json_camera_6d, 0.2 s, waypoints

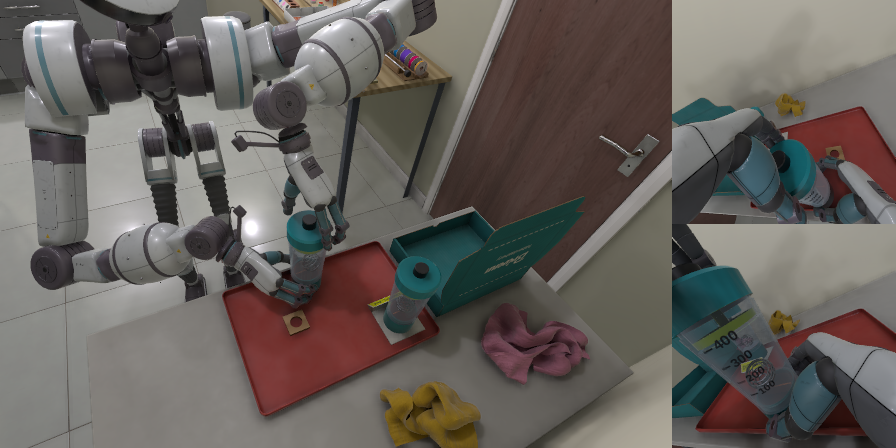R -81 132 932, 76 15 63, 37 71 -60, 71, tips 21 9 153, 30 100 155, 6 100 154. L -59 1 803, -11 67 74, -74 -55 39, 109, tips 21 6 153, 30 -123 155, 6 -123 154. Base. Camera 824, 9 -67 -74
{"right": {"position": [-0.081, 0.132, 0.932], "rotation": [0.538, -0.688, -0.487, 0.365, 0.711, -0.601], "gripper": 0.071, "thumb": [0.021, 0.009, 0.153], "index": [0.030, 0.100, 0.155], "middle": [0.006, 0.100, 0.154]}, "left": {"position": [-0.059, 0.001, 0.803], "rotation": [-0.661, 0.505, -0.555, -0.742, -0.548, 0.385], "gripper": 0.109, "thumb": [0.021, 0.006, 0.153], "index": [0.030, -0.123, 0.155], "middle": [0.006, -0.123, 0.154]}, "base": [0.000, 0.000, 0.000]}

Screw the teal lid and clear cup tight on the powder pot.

{"right": {"position": [-0.081, 0.132, 0.932], "rotation": [0.538, -0.689, -0.486, 0.366, 0.710, -0.602], "gripper": 0.056, "thumb": [0.023, 0.048, 0.147], "index": [0.030, 0.075, 0.151], "middle": [0.006, 0.089, 0.152]}, "left": {"position": [-0.059, 0.002, 0.802], "rotation": [-0.311, 0.686, -0.658, -0.945, -0.295, 0.139], "gripper": 0.108, "thumb": [0.021, 0.006, 0.153], "index": [0.030, -0.123, 0.155], "middle": [0.006, -0.123, 0.154]}, "base": [0.000, 0.000, 0.000]}
